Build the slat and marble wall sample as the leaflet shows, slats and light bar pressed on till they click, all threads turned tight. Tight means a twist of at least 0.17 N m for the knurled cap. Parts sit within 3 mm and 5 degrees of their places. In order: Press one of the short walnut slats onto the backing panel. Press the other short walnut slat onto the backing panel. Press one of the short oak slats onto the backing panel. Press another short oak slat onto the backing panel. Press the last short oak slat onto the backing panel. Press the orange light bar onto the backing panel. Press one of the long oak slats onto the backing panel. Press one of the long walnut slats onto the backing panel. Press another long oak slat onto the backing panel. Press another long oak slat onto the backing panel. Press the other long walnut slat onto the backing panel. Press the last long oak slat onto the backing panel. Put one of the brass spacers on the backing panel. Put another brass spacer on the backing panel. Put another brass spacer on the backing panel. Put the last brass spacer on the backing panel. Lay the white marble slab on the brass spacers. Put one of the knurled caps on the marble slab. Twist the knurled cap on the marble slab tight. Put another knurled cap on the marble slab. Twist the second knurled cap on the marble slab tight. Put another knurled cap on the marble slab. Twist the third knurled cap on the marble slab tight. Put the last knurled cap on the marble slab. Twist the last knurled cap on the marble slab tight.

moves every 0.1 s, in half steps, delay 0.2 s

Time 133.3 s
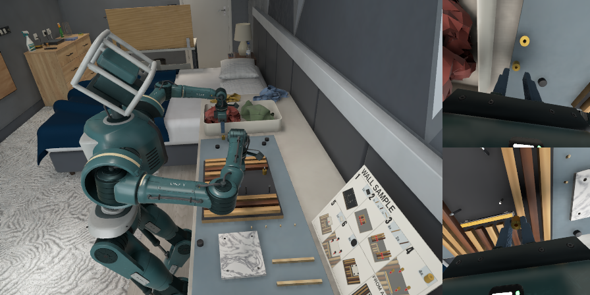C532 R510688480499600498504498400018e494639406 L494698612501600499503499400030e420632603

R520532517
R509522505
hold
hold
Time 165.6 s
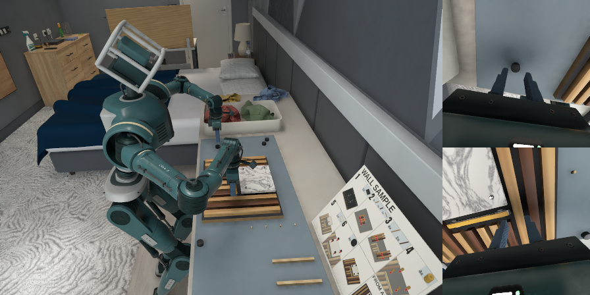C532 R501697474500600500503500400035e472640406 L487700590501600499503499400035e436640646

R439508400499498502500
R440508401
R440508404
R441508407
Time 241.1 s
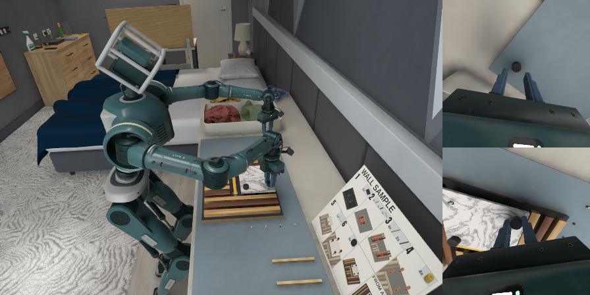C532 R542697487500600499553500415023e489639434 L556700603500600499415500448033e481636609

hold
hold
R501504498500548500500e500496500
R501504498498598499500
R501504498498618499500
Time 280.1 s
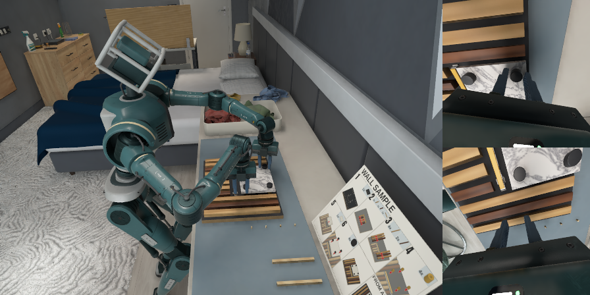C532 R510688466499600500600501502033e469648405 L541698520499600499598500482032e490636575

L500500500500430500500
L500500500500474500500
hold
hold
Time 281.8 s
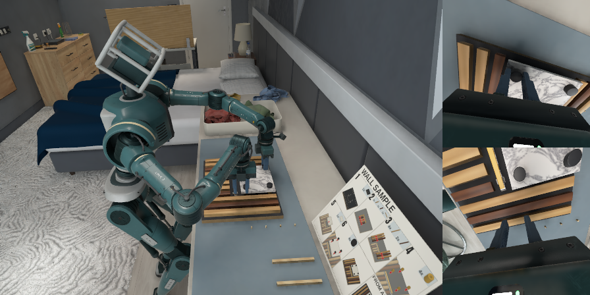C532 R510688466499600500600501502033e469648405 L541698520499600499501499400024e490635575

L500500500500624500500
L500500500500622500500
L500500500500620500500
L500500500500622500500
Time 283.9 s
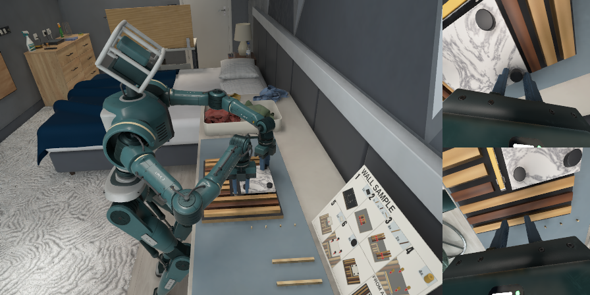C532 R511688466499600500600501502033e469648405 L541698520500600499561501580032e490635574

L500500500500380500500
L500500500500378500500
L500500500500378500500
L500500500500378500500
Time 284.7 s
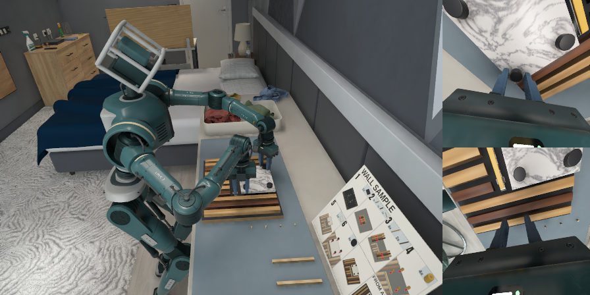C532 R511688466499600500600501502033e469648405 L541698520499600500426500568032e490635574

L502500501500380500500
L500500500500378500500
L498500499500378500500
L500500500500380500500
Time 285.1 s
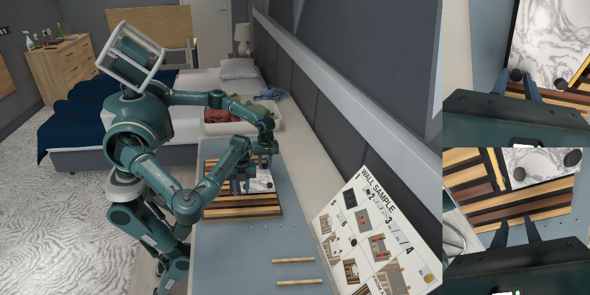C532 R510688466499600500600501502033e469648405 L541698520499600499401499485032e490635574

L500500500500378500500
L500500500500378500500
L500500500500378500500
L502500501500378500500
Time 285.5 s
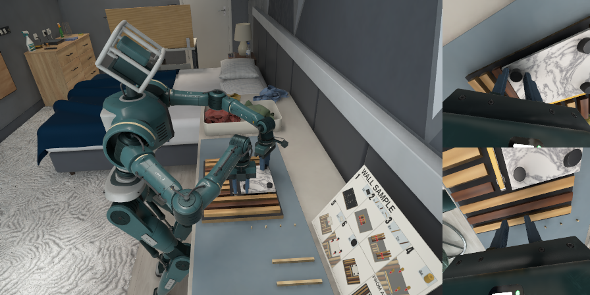C532 R511688466499600500600501502033e469648405 L541698520499600499450499414032e490635574

L500500500500378500500
L500500500500378500500
L500500500500380500500
L500500500500380500500
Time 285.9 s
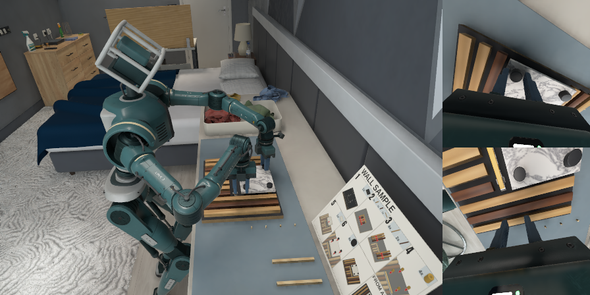C532 R511688466499600500600501502033e469648405 L541698520499600499537499407032e490636574

L500500500500378500500
L500500500500378500500
L500500500500378500500
L500500500500386500468e500494500
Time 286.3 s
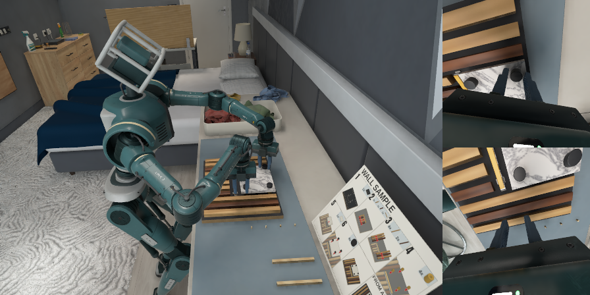C532 R511688466499600500600501502033e469648405 L541698520500600499596500470032e490636575

L500500500500428500500
hold
hold
hold
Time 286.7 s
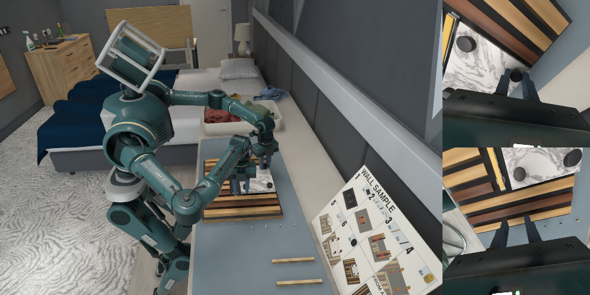C532 R511688466499600500600501502033e469648405 L541698520500600499590500544024e490635575

hold
L500500500502550501500
L500500500502600501500
L500500500500620500500
L500500500499620502500
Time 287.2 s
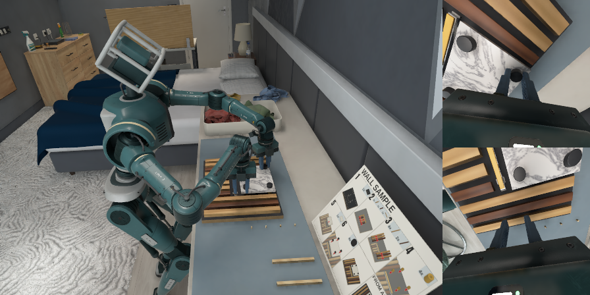C532 R510688466499600500600501502033e469648405 L541698520500600499594500533024e490635574

L500500500499620502500
L500500500500622500500
L500500500500622500500
L500500500500622500500
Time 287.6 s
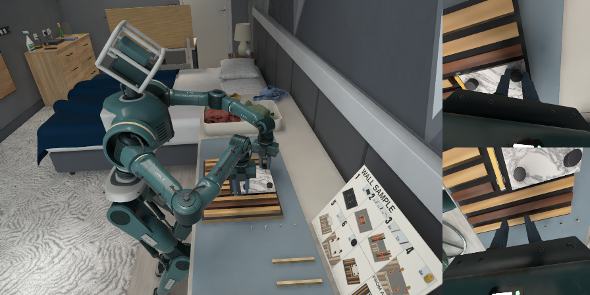C532 R510688466499600500600501502033e469648405 L541698520499600499585500448024e490635574

L500500500500622500500
L500500500500622500500
L500500500500622500500
L500500500500622500500
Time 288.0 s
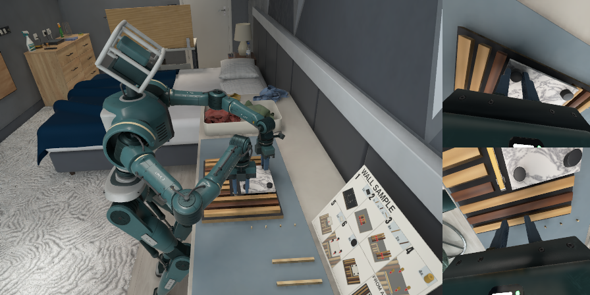C532 R510688466499600500600501502033e469648405 L541698520499600499512499401024e490635574

L500500500500622500500
L500500500500622500500
L500500500500622500500
L500500500500620500500
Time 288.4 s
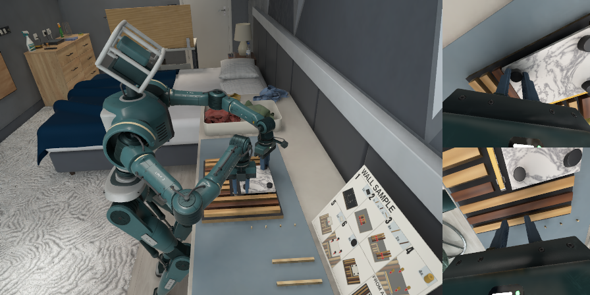C532 R511688466499600500600501502033e469648405 L541698520499600499430499429024e490635574

L500500500500622500500
L500500500500622500500
L500500500500620500500
L500500500500622500500
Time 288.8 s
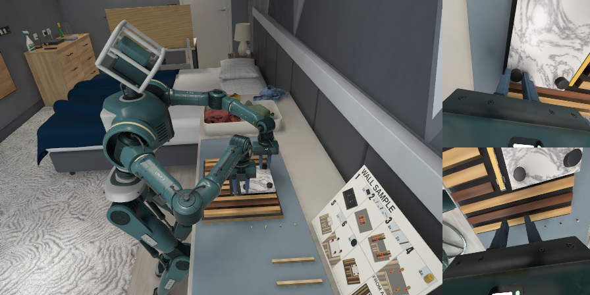C532 R511688466499600500600501502033e469648405 L541699520499600499401499511024e490635574

L500500500500622500500
L500500500500622500500
L500500500500620500500
L500500500500622500500
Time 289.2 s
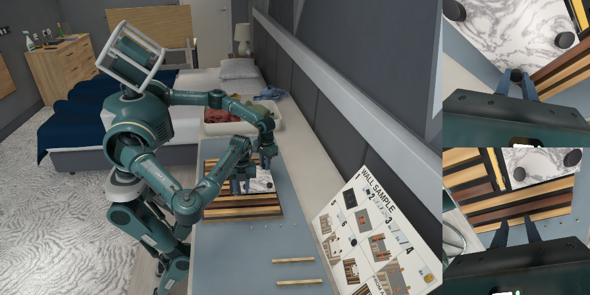C532 R511688466499600500600501502033e469648405 L541699520500600499446500584024e490635574

L500500500500622500500
L500500500500614500510
L500500500500572500508
L500500500500526500500
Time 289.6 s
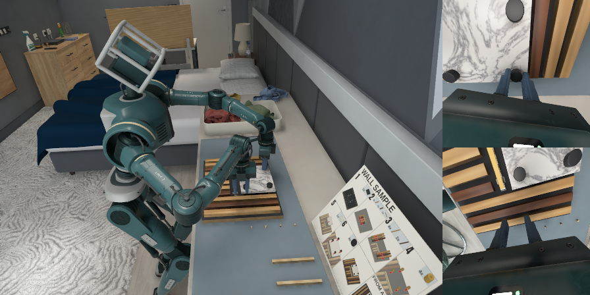C532 R511688466499600500600501502033e469648405 L541699520500600499532501595024e490635574

hold
hold
L500500500500500500500
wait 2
L500500500500450500500
L500500500500400500500
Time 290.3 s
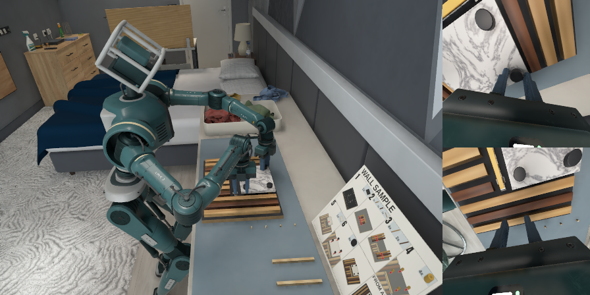C532 R510688466499600500600501502033e469648405 L541699520500600499561501580032e490635574

L500500500500380500500
L500500500500380500500
L500500500500378500500
L500500500500378500500
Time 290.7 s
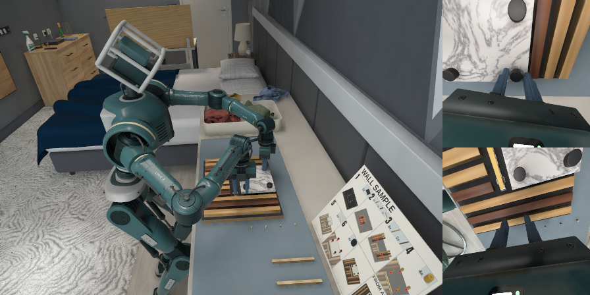C532 R511688466499600500600501502033e469648405 L541699520500600499507501600032e490635574

L498500499500378500500
L498500499500378500500
L500500500500380500500
L500500500500380500500
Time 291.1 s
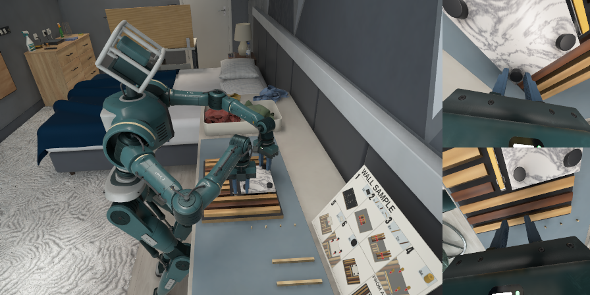C532 R511688466499600500600501502033e469648405 L541699520499600499426500568032e490635574

L500500500498378499500
L500500500498378499500
L500500500500380500500
L500500500500380500500
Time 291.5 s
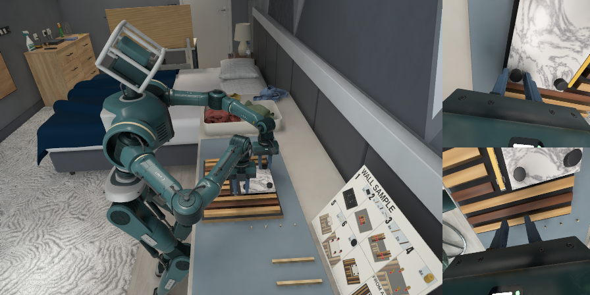C532 R511688466499600500600501502033e469648405 L541699520499600499401499485032e490635574

L500500500500378500500
L500500500500378500500
L500500500500378500500
L500500500500378500500
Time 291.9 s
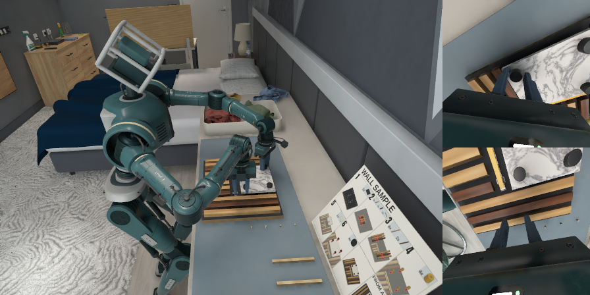C532 R511688466499600500600501502033e469648405 L541699520499600499450499414032e490636574

L502500501500378500500
L502500501500378500500
L500500500500378500500
L500500500500378500500
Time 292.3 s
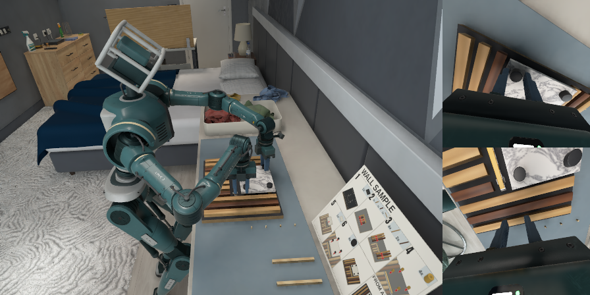C532 R510688466499600500600501502033e469648405 L541699520499600499537499407032e490636575

L500500500500378500500
L500500500500380500500
L500500500500380500500
L500500500500386500468e500492500
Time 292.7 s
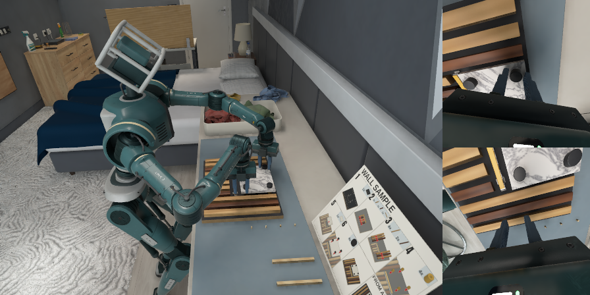C532 R510688466499600500600501502033e469648405 L541699520500600499596500471032e490636575

L498500499500428500500
L500500500500474500500
hold
hold
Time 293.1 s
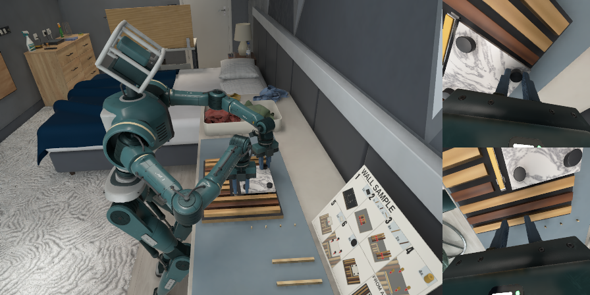C532 R510688466499600500600501502033e469648405 L541699520500600499590500544024e490635575

hold
L500500500499550502500
L500500500499600502500
L500500500500620500500
L500500500500620500500
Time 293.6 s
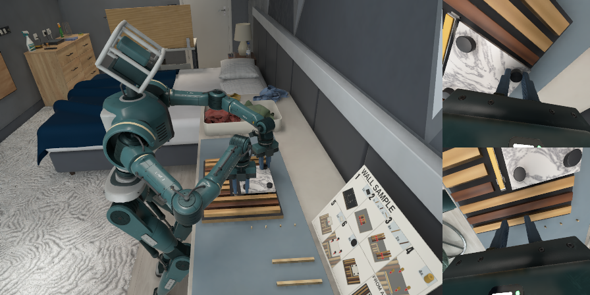C532 R510688466499600500600501502033e469648405 L541699520500600499595500533024e490635575

L500500500500622500500
L500500500500622500500
L500500500500622500500
L500500500500622500500
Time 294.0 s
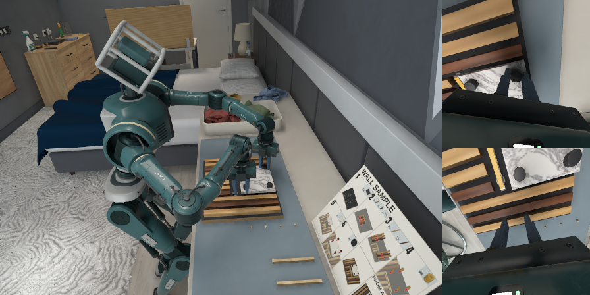C532 R511688466499600500600501502033e469648405 L541699520499600499585500447024e490635575

L500500500500622500500
L500500500500622500500
L500500500500622500500
L500500500500622500500
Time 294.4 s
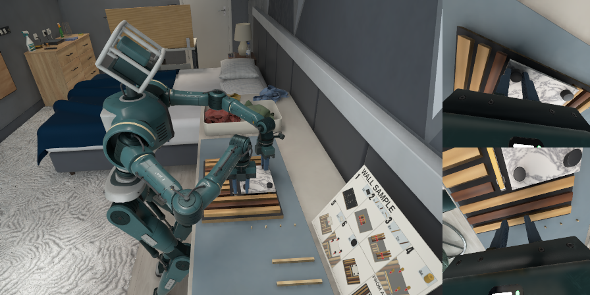C532 R511688466499600500600501502033e469648405 L541699520499600499512499401024e490635574

L500500500500622500500
L500500500500622500500
L500500500500622500500
L500500500500622500500
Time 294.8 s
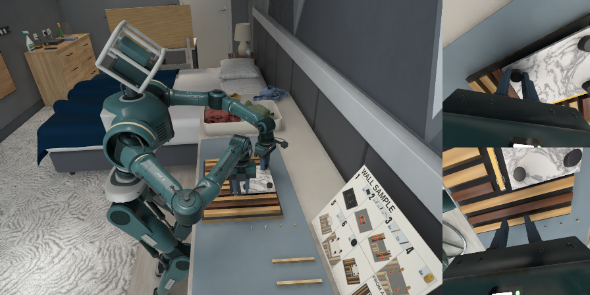C532 R511688466499600500600501502033e469648405 L541699520499600499430499429024e490635574

L500500500500620500500
L500500500500620500500
L500500500500622500500
L500500500500622500500
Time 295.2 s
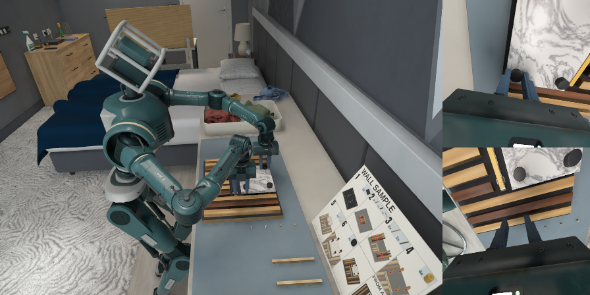C532 R511688466499600500600501502033e469648405 L541699520499600499401499510024e490635574

L500500500500622500500
L500500500500622500500
L500500500500622500500
L500500500499622502500
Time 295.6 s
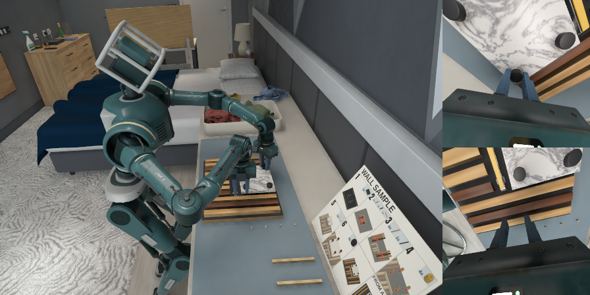C532 R511688466499600500600501502033e469648405 L541699520499600499446500584024e490635574

L500500500499622502500
L500500500500612500500
L500500500500572500500
hold
